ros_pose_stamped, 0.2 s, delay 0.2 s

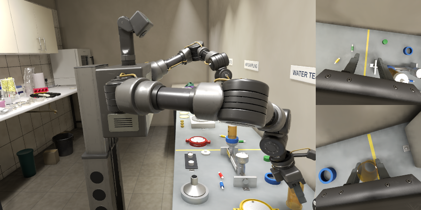R 638 -297 64, 42 -3 -91, -7 -100 0, 41. L 587 177 222, 40 -6 -92, -16 -99 0, 52. Base. Camera 234 -935 541, -7 97 -23, 100 6 -6
right_pose: {position: {x: 0.6379, y: -0.2968, z: 0.0636}, orientation: {x: 0.976, y: -0.034, z: 0.216, w: 0.006}}
right_gripper: {position: 0.0410}
left_pose: {position: {x: 0.5874, y: 0.1772, z: 0.2224}, orientation: {x: 0.976, y: -0.077, z: 0.205, w: 0.015}}
left_gripper: {position: 0.0519}
base: {forward: 0.0000, left: 0.0000, turn_left: 0.000}

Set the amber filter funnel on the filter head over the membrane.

right_pose: {position: {x: 0.5979, y: -0.2429, z: 0.1245}, orientation: {x: 0.976, y: 0.027, z: 0.218, w: -0.008}}
right_gripper: {position: 0.0359}
left_pose: {position: {x: 0.5872, y: 0.1775, z: 0.2225}, orientation: {x: 0.976, y: -0.077, z: 0.205, w: 0.015}}
base: {forward: 0.0002, left: 0.0000, turn_left: 0.000}
